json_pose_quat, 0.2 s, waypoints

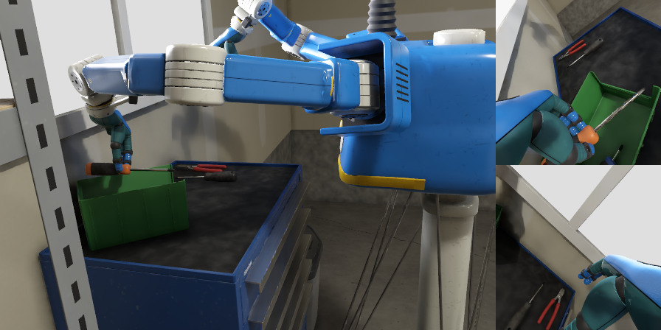R 497 -111 319, 0 0 -100, 100 0 0, 96, tips 15 -12 123, 21 106 124, 4 106 125. L 610 276 164, -9 26 -96, -31 91 27, 19, tips 16 -29 124, 21 -62 125, 5 -63 125. Camera -3 1090 461, 33 -89 -31, -94 -33 -7
{"right": {"position": [0.497, -0.111, 0.319], "rotation": [0.000, -0.707, -0.707, 0.001], "gripper": 0.096, "thumb": [0.015, -0.012, 0.123], "index": [0.021, 0.106, 0.124], "middle": [0.004, 0.106, 0.125]}, "left": {"position": [0.610, 0.276, 0.164], "rotation": [0.023, 0.162, -0.977, -0.135], "gripper": 0.019, "thumb": [0.016, -0.029, 0.124], "index": [0.021, -0.062, 0.125], "middle": [0.005, -0.063, 0.125]}}

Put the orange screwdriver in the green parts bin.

{"right": {"position": [0.498, -0.110, 0.319]}, "left": {"position": [0.611, 0.276, 0.117], "rotation": [0.023, 0.158, -0.977, -0.140], "gripper": 0.004, "thumb": [0.019, -0.058, 0.113], "index": [0.020, -0.044, 0.118], "middle": [0.005, -0.052, 0.121]}}
